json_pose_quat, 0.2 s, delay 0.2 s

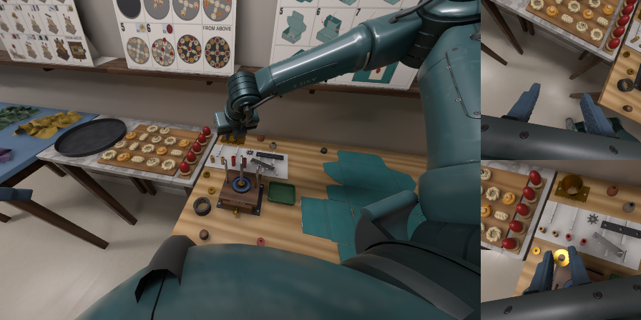R 507 -143 217, 51 -1 -86, -3 -100 0, 23. L 395 325 281, 48 -15 -86, -30 -95 0, 63. Base. Head -20 46. Camera 105 -27 530, 66 -23 -72, -34 -94 0
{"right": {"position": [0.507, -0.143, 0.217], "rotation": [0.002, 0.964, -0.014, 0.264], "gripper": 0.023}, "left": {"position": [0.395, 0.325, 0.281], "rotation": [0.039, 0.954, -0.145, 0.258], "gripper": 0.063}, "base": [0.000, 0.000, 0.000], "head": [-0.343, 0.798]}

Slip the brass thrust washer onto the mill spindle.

{"right": {"position": [0.442, -0.132, 0.246], "rotation": [0.042, 0.953, -0.161, 0.255], "gripper": 0.000}, "head": [-0.342, 0.798]}
